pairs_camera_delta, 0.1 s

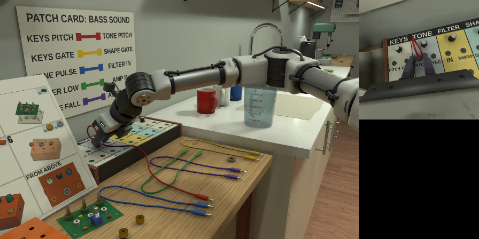R -224 58 830, -59 58 56, 51 -27 81, 22. Base. Camera 342, 0 -95 -30

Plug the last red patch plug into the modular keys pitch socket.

position x=+2 y=-3 z=-3 | base forward=+0 left=+0 turn_left=+0.0
